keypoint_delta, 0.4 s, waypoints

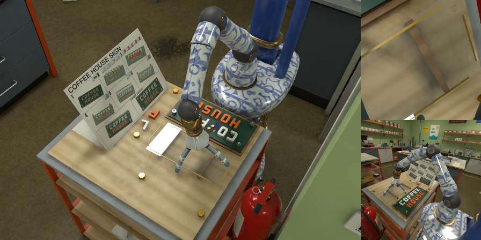R 95 1173 739, 24 96 -15, -4 -14 -99, 142, tips 0 -107 129, 93 54 131, -93 54 131. Base. Camera 1209, 1 79 62, 100 -1 0

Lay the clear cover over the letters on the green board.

R500506500500501500500500500t500500500i500500500m500500500 B500501500
